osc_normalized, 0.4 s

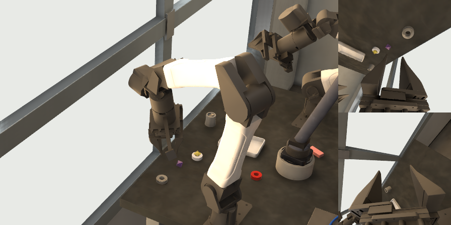R 271 -298 171, 73 6 -68, -46 -69 -56, 75. L 273 220 76, 8 -37 -93, 85 51 -13, 36. Camera -350 1220 955, 45 -71 -54, -83 -55 3

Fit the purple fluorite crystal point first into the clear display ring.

[0.000, 0.000, 0.000, 0.000, 0.000, 0.000, -1.00, -0.042, -0.112, -0.082, -0.124, -0.126, -0.409, 0.04]
